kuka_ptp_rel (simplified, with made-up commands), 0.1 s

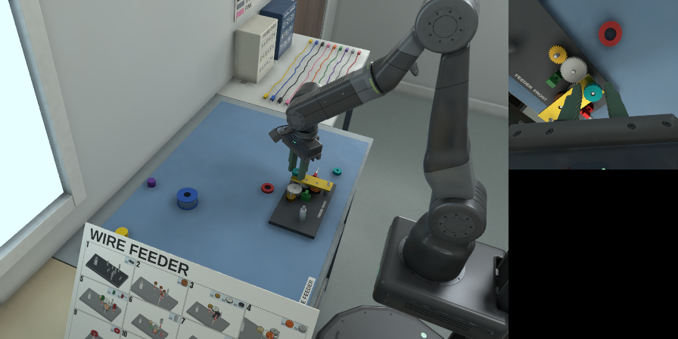R joints 1 28 103 0 48 -56, 456 -68 922, 0 0 -100, 83 -56 0, 32. Torso joints 440. Base. Camera 253 843 1688, 26 -72 -64, -92 -39 7

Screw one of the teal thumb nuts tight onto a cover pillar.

PTP_REL {A1 0.06, A2 0.02, A3 -0.08, A4 0.08, A5 0.20, A6 -12.09}
GRIP(32.5)
